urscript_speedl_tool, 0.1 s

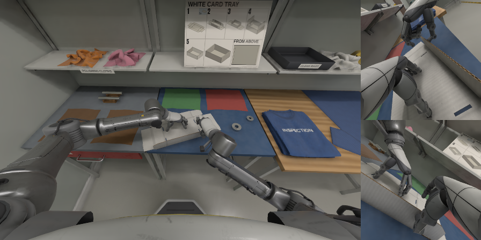R 110 577 418, -14 89 44, -27 -46 84, 31, tips 14 17 122, 16 81 124, 6 47 80, -11 43 72. L -23 623 450, 3 100 2, -96 3 -29, 103, tips 9 10 133, 25 -108 136, 5 -112 136, -11 -113 132. Base. Head 0 50. Camera 639, 0 77 64, 100 0 0

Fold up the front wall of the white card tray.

speedl(in_tool([0.001, 0.035, 0.023, 0.00, 0.00, 0.00]), a=5) # right
rq_move(216) # right
set_thumb([0.010, 0.011, 0.000]) # right
set_index([0.000, 0.000, 0.000]) # right
set_middle([0.000, 0.000, 0.000]) # right
set_ring([0.000, 0.000, 0.000]) # right
speedl(in_tool([0.000, 0.000, 0.000, 0.00, 0.00, 0.00]), a=5) # left
rq_move(0) # left
set_thumb([0.000, 0.000, 0.000]) # left
set_index([0.000, 0.000, 0.000]) # left
set_middle([0.000, 0.000, 0.000]) # left
set_ring([0.000, 0.000, 0.000]) # left
set_base([0.000, 0.000, 0.00])
set_head([0.00, 0.00])
